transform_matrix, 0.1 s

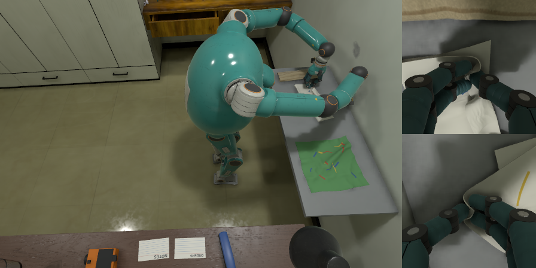R 577 -23 849, 5 1 -100, -100 0 -5, 0, tips 0 -9 145, 12 8 147, -12 8 147. L 477 141 852, 0 -2 -100, 100 1 0, 0, tips 0 9 146, 12 -5 147, -12 -4 147. Base. Camera -124 -782 1840, -3 53 -85, 100 -2 -5
right matrix: -0.003 -0.999 0.047 0.577 -1.000 0.003 0.006 -0.023 -0.006 -0.047 -0.999 0.849; gripper: 0.000; thumb: 0.000 -0.009 0.145; index: 0.012 0.008 0.147; middle: -0.012 0.008 0.147
left matrix: -0.006 1.000 0.002 0.477 1.000 0.007 -0.024 0.141 -0.024 0.002 -1.000 0.852; gripper: 0.000; thumb: 0.000 0.009 0.146; index: 0.012 -0.005 0.147; middle: -0.012 -0.004 0.147
base: 0.000 0.000 0.000

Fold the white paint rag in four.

right matrix: -0.002 -0.999 0.047 0.577 -1.000 0.003 0.006 -0.023 -0.006 -0.047 -0.999 0.846; thumb: 0.000 -0.004 0.146; index: 0.012 0.002 0.147; middle: -0.012 0.002 0.147
left matrix: -0.007 1.000 0.002 0.477 1.000 0.007 -0.024 0.141 -0.024 0.002 -1.000 0.851; thumb: 0.000 -0.015 0.133; index: 0.012 0.014 0.138; middle: -0.012 0.015 0.137
